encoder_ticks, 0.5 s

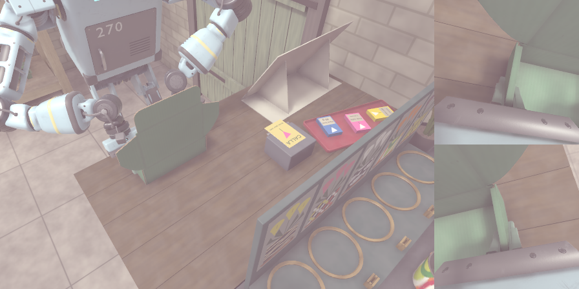R joints 59 43 -62 114 29 -80 62, 489 -205 21, 47 0 -88, 1 -100 0, 9. L joints 111 8 -126 99 -127 60 -69, 491 21 21, 46 0 -89, 0 -100 0, 9. Torso joints 458. Base. Camera 1097 -353 736, -54 42 -73, 61 79 0
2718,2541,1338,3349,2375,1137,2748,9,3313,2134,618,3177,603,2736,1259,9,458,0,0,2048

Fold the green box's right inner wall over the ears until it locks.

2718,2538,1337,3340,2376,1138,2746,0,3311,2136,616,3176,595,2733,1256,0,458,35,12,2044
